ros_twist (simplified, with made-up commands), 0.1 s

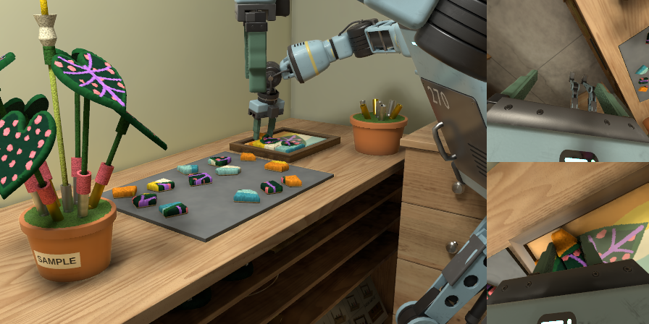R 429 -686 42, 11 -17 -98, -83 -56 0, 47. L 512 305 373, -1 -1 -100, 0 -100 1, 110. Base. Camera 553 1019 470, -3 -96 -29, -100 4 -2

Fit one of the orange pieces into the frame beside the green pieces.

right_twist: {linear: {x: 0.011, y: -0.010, z: -0.024}, angular: {x: 0.39, y: 0.28, z: -0.03}}
right_gripper: {position: 0.045}
left_twist: {linear: {x: 0.000, y: 0.000, z: 0.000}, angular: {x: 0.00, y: 0.00, z: 0.00}}
left_gripper: {position: 0.110}
cmd_vel: {linear: {x: 0.000, y: 0.000}, angular: {z: 0.00}}
